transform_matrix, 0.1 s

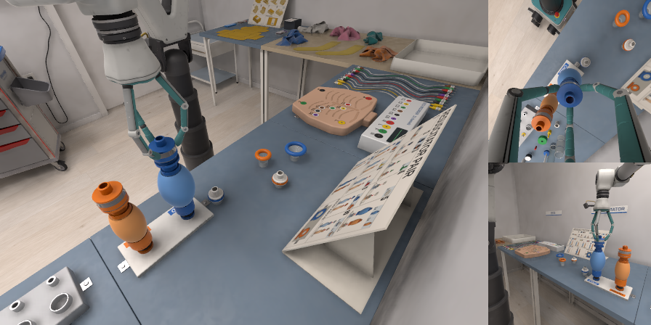R 444 -335 255, 0 0 -100, 99 13 0, 47, tips 0 -29 199, 26 15 199, -26 16 199. Base. Camera 844 -484 540, -54 52 -67, 73 68 -6
matrix: -0.130 0.992 -0.002 0.444 0.992 0.130 -0.003 -0.335 -0.002 -0.002 -1.000 0.255; gripper: 0.047; thumb: 0.000 -0.029 0.199; index: 0.026 0.015 0.199; middle: -0.026 0.016 0.199
base: 0.000 0.000 0.000

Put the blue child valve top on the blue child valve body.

matrix: -0.130 0.992 -0.001 0.444 0.992 0.130 -0.003 -0.334 -0.003 -0.001 -1.000 0.248; gripper: 0.032; thumb: 0.000 -0.015 0.196; index: 0.004 0.003 0.192; middle: -0.004 0.003 0.192
